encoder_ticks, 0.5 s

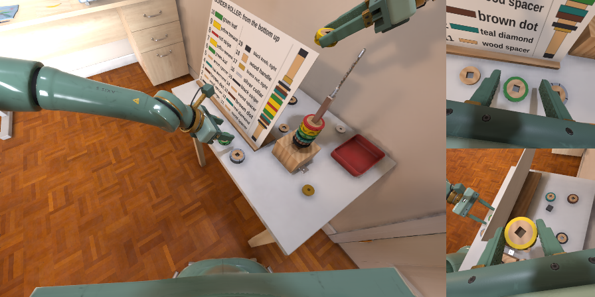R joints 84 52 -34 96 -117 104 -55, 610 -250 1004, 35 61 -71, 87 -49 0, 49. L joints 111 26 -121 106 58 -24 -131, 552 -23 761, 30 -64 -71, -91 -42 0, 62. Torso joints 168. Base. Camera 217 -3 1183, 53 -2 -85, -5 -100 0
2999,2637,1662,3138,716,3236,1420,49,3313,2339,676,3252,2708,1780,553,62,168,0,0,2048

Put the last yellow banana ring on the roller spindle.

3078,2710,1696,3230,861,3380,1338,39,3313,2338,676,3252,2708,1780,553,62,168,0,0,2048
